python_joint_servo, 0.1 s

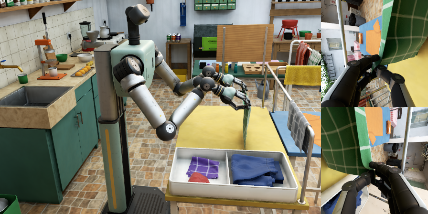R joints 34 19 -50 115 55 -78 -3, 666 -107 263, 88 0 -47, 47 1 88, 0, tips 0 -8 145, 23 -3 144, 0 8 149, -23 -4 145. L joints 29 20 -44 118 50 -77 -3, 663 131 261, 88 1 -47, -47 0 -88, 0, tips 0 4 145, 23 2 145, 0 -11 150, -23 3 145. Torso joints 755. Base. Camera 523 -1644 869, -19 91 -37, 98 19 -4
right.servo_j([0.591, 0.338, -0.874, 2.013, 0.954, -1.354, -0.047])
right.gripper.move(0.000)
right.move_thumb(0.000, -0.008, 0.145)
right.move_index(0.023, -0.003, 0.144)
right.move_middle(0.000, 0.008, 0.149)
right.move_ring(-0.023, -0.004, 0.145)
left.servo_j([0.515, 0.344, -0.769, 2.052, 0.872, -1.339, -0.044])
left.gripper.move(0.000)
left.move_thumb(0.000, 0.004, 0.145)
left.move_index(0.023, 0.002, 0.145)
left.move_middle(0.000, -0.011, 0.150)
left.move_ring(-0.023, 0.003, 0.145)
torso.move(0.755)
base.move(0.000, 0.000, 0.000)

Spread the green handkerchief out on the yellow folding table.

right.servo_j([0.582, 0.372, -0.922, 2.037, 0.996, -1.366, -0.031])
right.move_thumb(0.000, 0.001, 0.140)
right.move_index(0.023, -0.003, 0.145)
right.move_middle(0.000, -0.004, 0.144)
left.servo_j([0.503, 0.381, -0.816, 2.074, 0.910, -1.352, -0.029])
left.move_thumb(0.000, -0.005, 0.141)
left.move_middle(0.000, 0.002, 0.145)
left.move_ring(-0.023, 0.004, 0.145)
